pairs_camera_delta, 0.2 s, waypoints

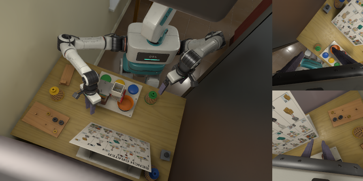R -262 108 996, -20 64 74, -64 -66 40, 36. L 185 -21 932, -13 40 91, -85 43 -31, 128. Base. Camera 1171, 13 -40 -91

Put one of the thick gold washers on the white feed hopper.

R: position x=-50 y=+4 z=+16 rotation rx=+1.0 ry=+6.6 rz=+7.7 | L: position x=+0 y=+0 z=+0 rotation rx=+0.0 ry=+0.1 rz=+0.0 | base forward=+0 left=+0 turn_left=+0.0
